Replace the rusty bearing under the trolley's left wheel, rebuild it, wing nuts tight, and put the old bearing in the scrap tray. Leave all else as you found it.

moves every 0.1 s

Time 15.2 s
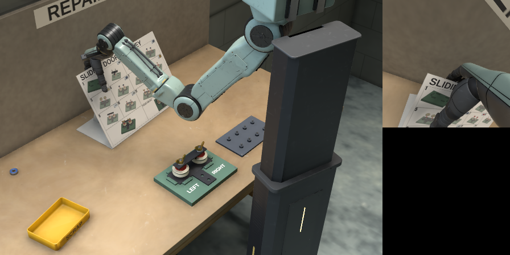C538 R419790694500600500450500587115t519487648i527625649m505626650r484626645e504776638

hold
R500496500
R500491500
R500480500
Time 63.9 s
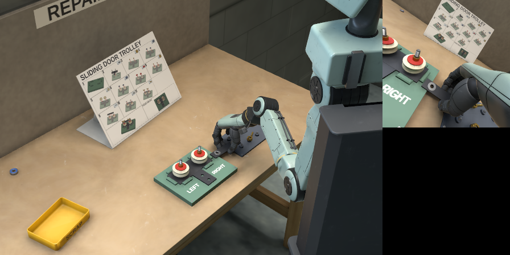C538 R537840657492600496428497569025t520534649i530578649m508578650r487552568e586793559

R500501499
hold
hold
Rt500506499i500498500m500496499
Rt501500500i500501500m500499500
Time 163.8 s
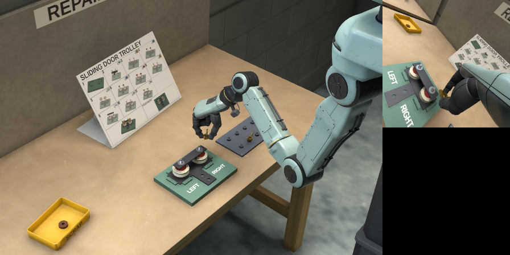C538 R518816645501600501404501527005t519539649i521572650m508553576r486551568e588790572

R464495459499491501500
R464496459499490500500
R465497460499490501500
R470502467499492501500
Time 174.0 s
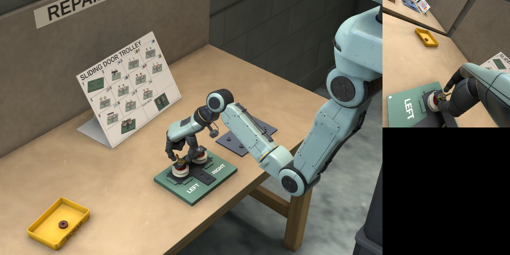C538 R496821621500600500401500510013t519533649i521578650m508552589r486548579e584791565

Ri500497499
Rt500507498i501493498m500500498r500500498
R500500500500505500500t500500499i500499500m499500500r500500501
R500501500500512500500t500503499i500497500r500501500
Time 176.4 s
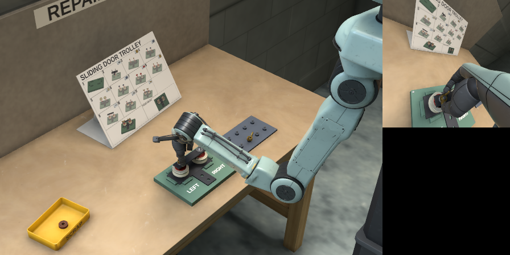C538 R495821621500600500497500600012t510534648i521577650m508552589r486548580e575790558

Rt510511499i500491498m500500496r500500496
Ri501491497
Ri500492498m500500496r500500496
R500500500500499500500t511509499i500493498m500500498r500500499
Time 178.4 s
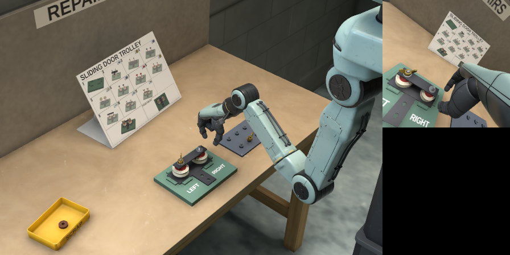C538 R521816640500600500432500573017t520531648i520583650m508552590r486548579e594794560

R543512534501493499500
R543514533501493499500
R542516533500493500500
R542516533500493500500
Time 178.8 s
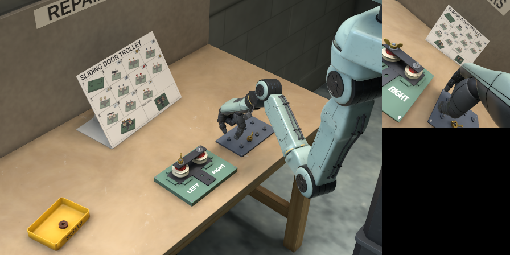C538 R543822657499600500423500564017t520531648i520583650m508552590r486548579e597793565

R542517533500493499500
R537520529501494499500
R528525522501496499500
R517526513500497499500
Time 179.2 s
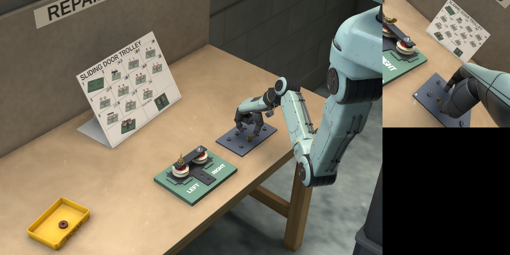C538 R559832669500600500417500556017t520531648i520583650m508552590r486548579e599791573

R507523505
R501516500
R500508499
R500502500501501500500
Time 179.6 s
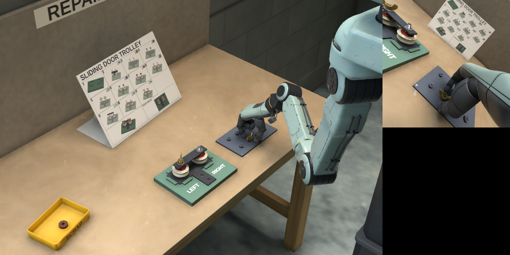C538 R561839670500600499416501555017t520531648i520583650m508552590r486548579e600791574

hold
hold
Rt499502500i500498500
Rt499503500i500496500
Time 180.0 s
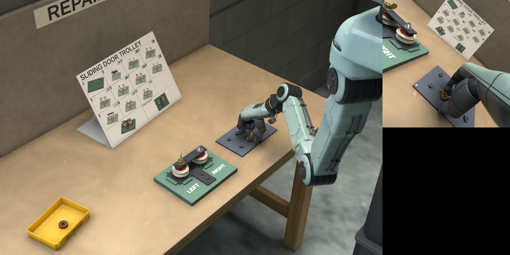C538 R561839671500600500417500556016t520532648i520582650m508552590r486548579e600791573

hold
Rt500503500i500496500
Rt500503500i500496500
Rt500503500i500496500
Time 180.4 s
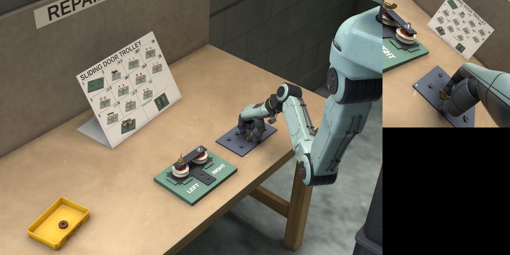C538 R561839671500600500417500556010t519535648i521577650m508552590r486548579e600791573

Rt500503500i501496500
Rt500503500i501496500
Rt500503500i501496500
Rt500503500i499500500
Ri500496499m500500499
Rt501507498i501491497m500500496r500500497
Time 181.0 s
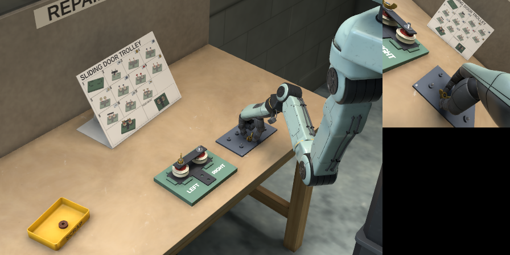C538 R561839671500600500417500556006t519538649i521574650m508553590r486548579e600791573

Rt501511497i502487496r500500496
Rm500500496
R500496499t501511497i502487497m500500496r500500497
R500491499m500500496r500500497
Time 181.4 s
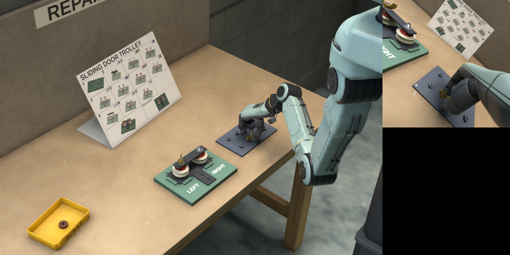C538 R561838671500600500417500556004t519539648i521573650m508553585r486548575e600791573

R498484498500499500500m500500496r500500497
R496475497i502487496m500500496r500501497
R487473492500497500500t502512497m500500496r500501497
R473477483500493500500
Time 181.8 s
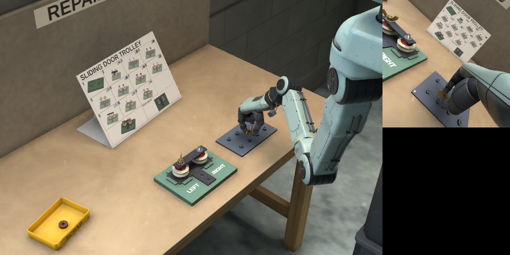C538 R559830670500600501416500555004t519539648i521572650m508553580r486549572e599791574

R464483476499491500500i502488496m500500497r500501497
R461485473499490500500
R461485473499490500500m500501498r500501498
R461486474500490500500
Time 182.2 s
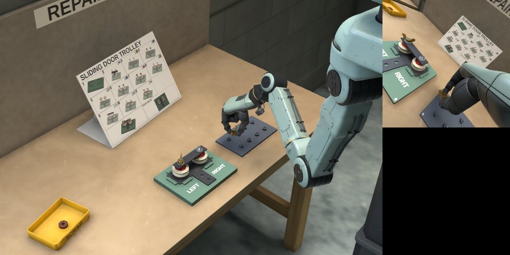C538 R542822658501600500409501541005t519539649i521572650m508553576r486550568e595791572

R461486474500490501500
R460486473499490501500
R460487473499490501500
R461490474499490500500
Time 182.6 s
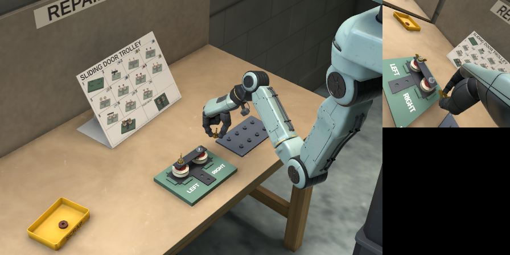C538 R524816646501600500404501527005t519539649i521572650m508554576r486551568e590791572

R466496477499491501500
R474504483500493501500r500501499
R485510490500496501500
R494511496
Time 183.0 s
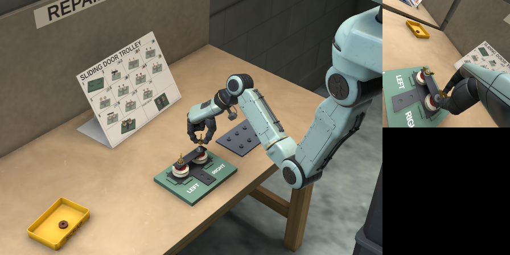C538 R513816639501600501401501517005t519539649i521572650m508554576r486551567e587790571

R499509499
hold
hold
hold
R500501500
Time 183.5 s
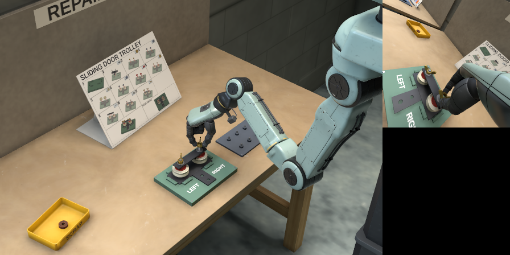C538 R512819638500600500401500516005t519539649i521572650m508554576r486552567e587791570

R500503501
R500504501
R500505500
R500505500
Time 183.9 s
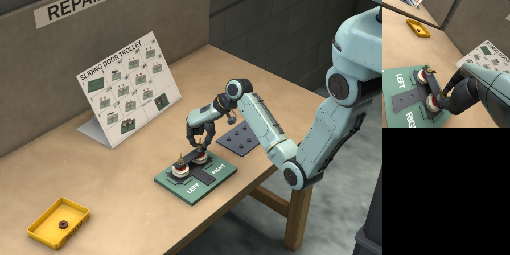C538 R512820638500600500401500516005t519539649i521572650m508554576r486552567e587791570

R500504500
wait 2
R500501500t501506498i501494498
Rt500499500i500499500
Ri500501500
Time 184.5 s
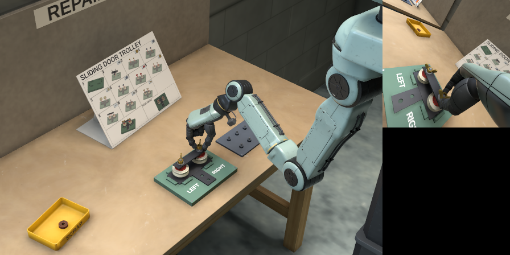C538 R512822638500600500401500516007t520537649i521573650m508554576r486552567e588791570

hold
Rt500499500i500501500
Ri500501500
Rt500495500i499505500m500500501r500500501
Rt500492500i498509499m500501504r500498506
Rt500490500i498511500m500500506r500497508
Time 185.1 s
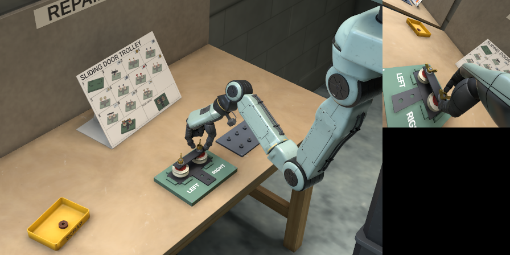C538 R512822638500600500401500516017t519531649i520580650m508554578r486550571e588791570

Rt500494500i499508500m500500506r500497508
Rt500497500m500496507r500499506
Rm500498506r500500504
Rr500500503
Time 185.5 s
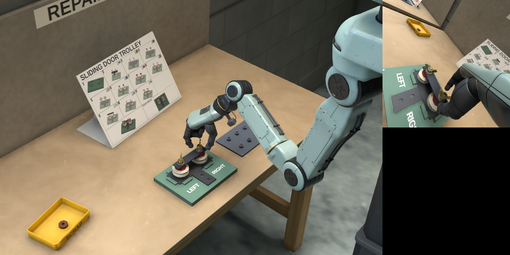C538 R512822638500600500401500516023t519526649i519586650m508551587r486548578e588791570

Rm500500503
R503497501m500501502
R508492504500501500500
R513491507
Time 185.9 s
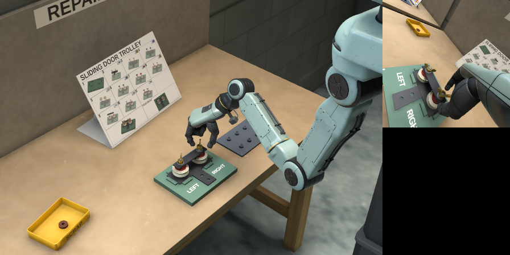C538 R514820639500600500401500517024t519526649i519587650m508552589r486548579e588791570

R515495510500501500500
R518499507500502500500
R523500499
R521500488500501499500
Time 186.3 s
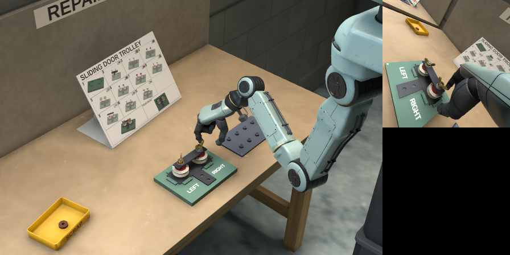C538 R523819641500600500402499519025t519526649i519590650m508552589r486548579e591792569

R514500479i500496499
R502501475i501495499
R489501477i501494499
R478501486
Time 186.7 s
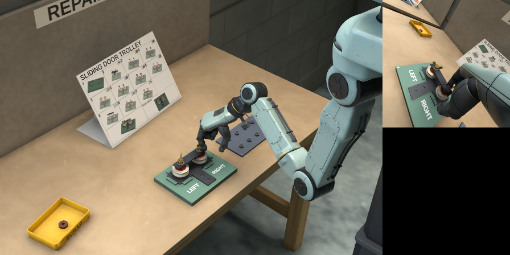C538 R523819632500600501402500520023t519526649i520584649m508552589r486548579e594793562

R473501498
R476501511
R486501522i499504501
R499500525i499505501
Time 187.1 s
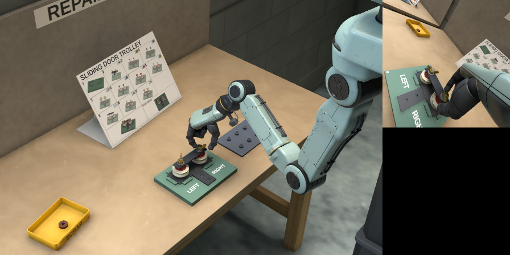C538 R514820637501600500402501519022t519526649i520582649m508552589r486548579e589792568

R512499523i499505501
R521499514i499504501
R526500501i499501500
R523501488
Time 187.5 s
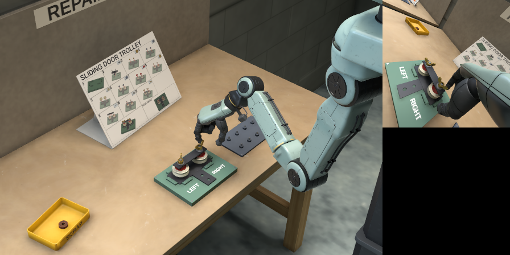C538 R521819641500600500402500519026t519526649i519591651m508552589r486548579e591791569

R514501478i500496499
R501500475i500494499
R488500477i500493499
R479501485i500494500
